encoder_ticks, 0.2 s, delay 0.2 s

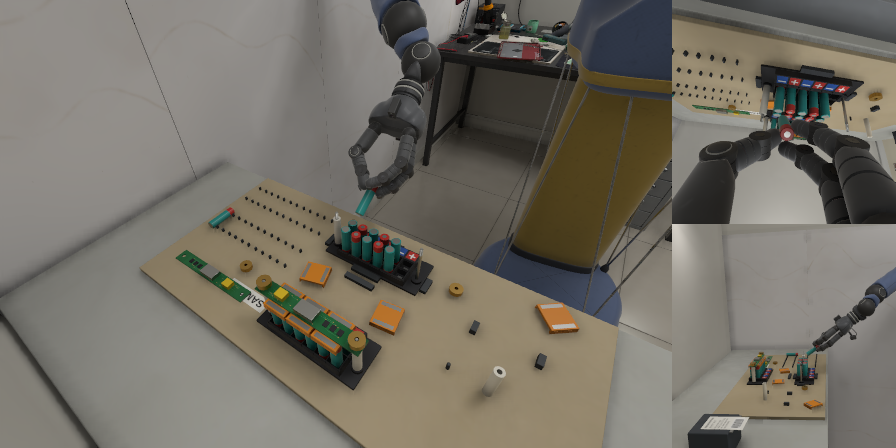R joints 65 94 -92 133 -12 -41 7, 653 -515 147, 81 -4 -59, 3 100 -2, 2, tips 0 -14 176, 15 18 179, -15 3 175. Torso joints 712. Base. Camera 1147 -312 529, -64 -37 -67, -46 88 -5
2791,3114,997,3562,1911,1579,2129,2,0,-14,176,15,18,179,-15,3,175,712,0,0,2048

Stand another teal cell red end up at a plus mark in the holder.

2875,3019,1103,3526,1476,1654,2335,0,0,-8,174,15,6,175,-15,3,175,712,0,0,2048
